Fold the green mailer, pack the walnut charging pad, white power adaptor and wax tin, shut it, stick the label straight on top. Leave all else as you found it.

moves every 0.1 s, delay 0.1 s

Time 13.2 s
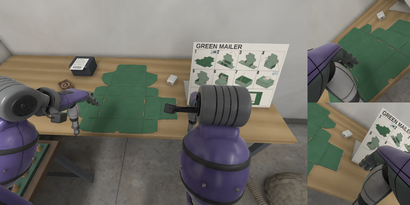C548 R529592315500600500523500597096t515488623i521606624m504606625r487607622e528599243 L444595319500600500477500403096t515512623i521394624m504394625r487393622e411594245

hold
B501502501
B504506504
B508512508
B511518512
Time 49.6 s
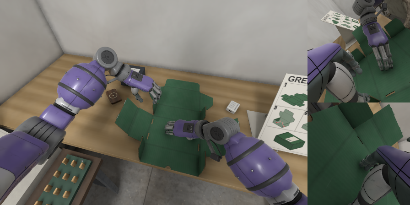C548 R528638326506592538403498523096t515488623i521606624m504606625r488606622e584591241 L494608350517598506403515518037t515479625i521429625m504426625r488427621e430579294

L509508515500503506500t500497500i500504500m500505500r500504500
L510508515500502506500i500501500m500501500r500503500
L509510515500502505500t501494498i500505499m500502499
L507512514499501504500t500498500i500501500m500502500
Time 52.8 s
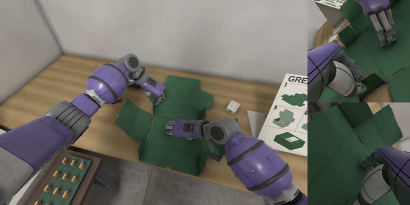C548 R528638326506592538403497522096t515489623i521606624m504606625r488606622e584591241 L500624360504598519403499523000t515461624i523449625m504448625r487451622e438580295

R501510499t507512503i501495502 L497498486517500495500t503472487r501504498
L497499485517500496500r501503499
Rt507511503 L497500484517500496500i492515493
Rt507510503i499494502 L496502482517501495500
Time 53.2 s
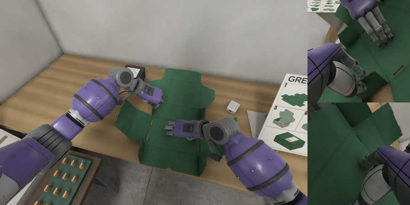C548 R528638326507592537402498522096t515490624i523606624m504606625r488606622e584591241 L499623355510589544403500523000t517462624i527450625m503449625r488454621e427588283

L496504482517501495500
L495506481513500497500
Rt508509503 L495508480509500498500
Ri499495502 L495511480504500499500
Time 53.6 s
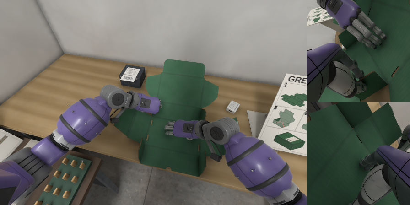C548 R528638326506592538402498522096t514490623i522606624m504606625r488606622e584591241 L497622348515575564403500523000t516462624i524449625m503449626r487453621e419591270

Rt508508502 L495514480
Rt508507502 L495518480
L496519484t506471487r502506497
Ri499496501 L496521486
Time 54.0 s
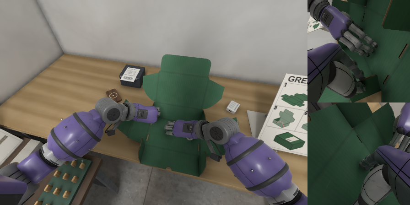C548 R528638326506592538402498522096t514489623i521605624m504606625r488606622e584591241 L496626341516573567403500523000t513462624i523450625m503450625r487450623e415592263

Rt509507502 L496522488
L497517494
hold
Rt510508502i500498501 Lt508471487i496516492m501507496r500505497
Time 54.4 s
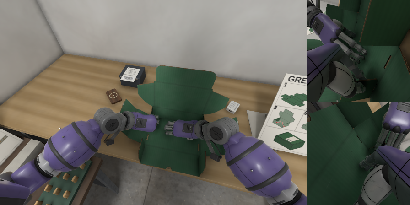C548 R528638326506592538402498522096t514488623i520604625m504606625r488606622e584591242 L495630337516573566403500523000t513462624i523450625m503450625r488451622e414593260

hold
hold
Ri501498501 L499507502
Rt510507503 Lt510471487i498515493
Rt510506503
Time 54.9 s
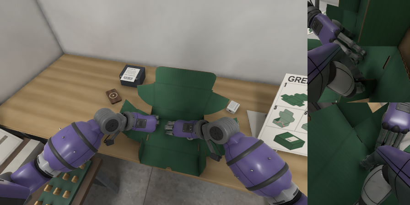C548 R528638326507592538402498522096t515489623i521605624m504606625r488606622e584591242 L495631337516573566403500523000t513462624i521449625m503450625r487450621e414593260

Ri501498500 Li496516492r502505498
Rt510506502 Li492518490m501506497
Rt510506502
Rt510506502i501500500 Lt510470486i497515492
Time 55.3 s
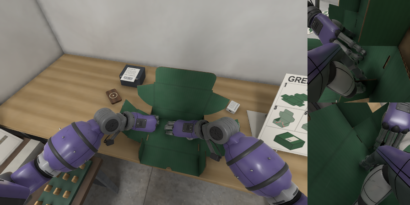C548 R528638326507592538402498522096t515488623i521604625m504606625r488606622e584591242 L495631337516573566403500523000t513462624i522450625m503450625r488450622e414593260

R503508499t504510502i500496501m500496500r500497500 Li498514493
R503501498499499501500t501512502i500491501m500491500r500491500 L499506502498499499500
R503493496500497501500t501511501i500488501m500488500r500489500 L499507502498499498500i496517492e502502497
R503484494502498501500t500513501m500488500r500490499 Li492519490m501505498e503502497
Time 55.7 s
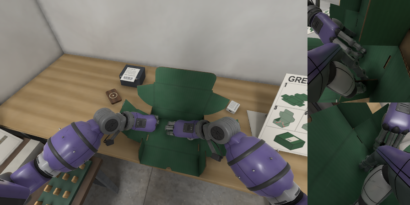C548 R528636325505593538402498520083t516498625i521595626m504597625r488598622e585591241 L495630336517573566403502522000t515462625i526451625m504450624r488450622e414593259

R504477492503499501500t499510500i500491499m500488500r500489500 L499507501t510470486i494518491
R507478489503500500500t500510500i500490500m500488500r500489500 Li498515492m501506497r501506497
R509482486503500500500t500510500i500489500m500488500r500488500 Li499514494
R512484483503500500500t500509500i500489500m500488500r500488500 Li501512495
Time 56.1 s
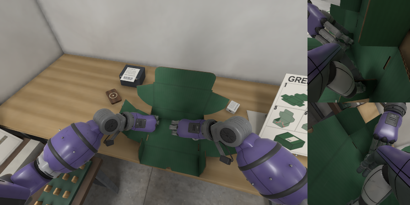C548 R531627320505590542402497519057t515510625i521583626m504582626r488584622e591588236 L495631336517573566403502523000t514462624i517449625m504450625r488450622e414593259

R513485481503500500500t500509500i500489500m500488500r500488500
R514486481503500500500t500509500i500488500m500488500r500488500
R514487480503499499500t500510500i500494500m500494500r500495500 Li498516492r501505497
R515486480503499499500t500510500i500494500m500495500r500495500
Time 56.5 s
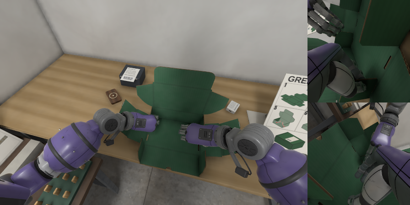C548 R537620312505588547402496518032t515522625i521569626m504568626r488570622e599584227 L495631337517573566403502523000t515461624i523449625m504449625r488450622e414593259

R514487481503500500500t501510498i500492499m500496499r500496500e515488477 Li497517491
R514488481503500500500t500501500i500498500m500499500r500499500 Li494518491r500505497
R512489481503500499500t499500500i501500500m500499500r500498500 Li496517491
R510493483504500499500t500499500i500501500m500501500r500499500 Li499514493
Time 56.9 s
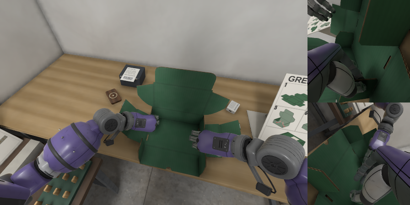C548 R543614303506586551402496518022t515528625i521565626m504565625r488567622e606577217 L495630337517573566403502523000t515461624i521449625m504449625r487450621e414593259

R507500485505501498500
R503508488506501497500
R500513489508501496500 Li501514494
R498516491508501496500
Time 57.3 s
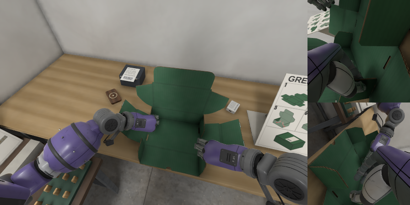C548 R545616298510580559402498519022t515528624i521565625m504566625r488566622e608575207 L495631336517573566403502523000t515461624i520449625m504449625r487450621e414593259

R496516492508502497500
R497516494507501497500 Li498517492
R498515496506500498500
R498514497505500499500 Li498516493
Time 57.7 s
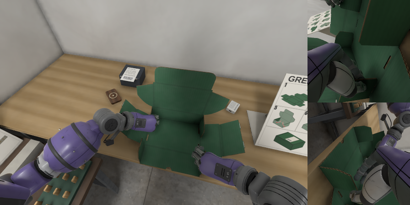C548 R544623295513573568402500520022t515528624i521565625m504566625r488566622e604577200 L495631336517574566403502523000t515461624i518449625m504449625r487450621e414593259

R498513497504500499500 Li502513495
R499508499503500499500 Li499515493
Li495518491
Li498517492
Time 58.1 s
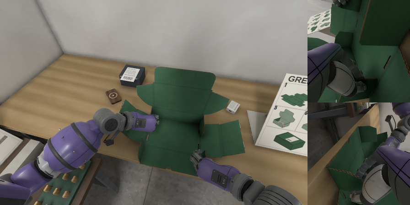C548 R544626295514569571402500520022t515528624i521565625m504566625r488566622e602579198 L495631336517574566403502523000t515461624i519449625m504449625r487450621e414593259

Li501514494
hold
Rt500503500i500496500m500496500r500496500 Li499516493
Rt500504500i500495500m500495500r500495500 Li497517492
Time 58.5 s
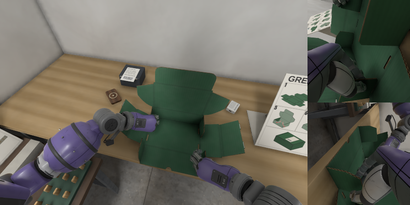C548 R544626295514569571402500520021t515529624i521564625m504565625r488565622e602579198 L495631337517573566403502523000t516461624i521448625m504449625r487449621e414593259

Ri500495500m500495500r500495500
Rt500503500i500495500m500495500r500494500 Li501514494
Rt500503500i500495500m500495500r500495500
Rt499503500i500495500m500495500r500494500
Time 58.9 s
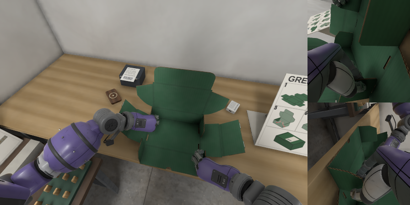C548 R544626295514569571402500520009t516533624i521557626m504558625r488558622e602579198 L495631336517574566403502523000t515461624i518448625m504449625r487450621e414593259

Rt499503500i500494500m500495500r500494500
Rt500504500i500494500m500495500r500495500
Rm500495500
Rt500501500i500497499m500499500r500497500
